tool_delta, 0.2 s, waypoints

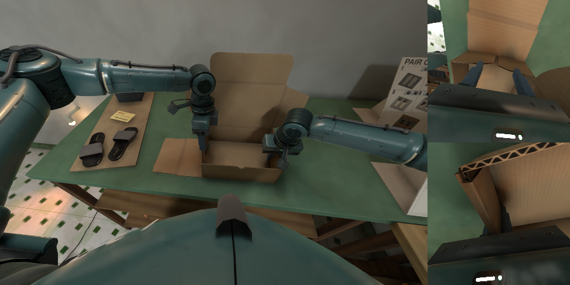R 214 462 345, 3 97 22, -100 0 9, 9. L -32 393 371, 0 100 -2, 11 2 99, 65. Base. Head 5 48. Camera 489, 0 74 67, 100 0 0

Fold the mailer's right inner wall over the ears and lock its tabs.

R506495523501502501499 L500499511502501500501 B500500500
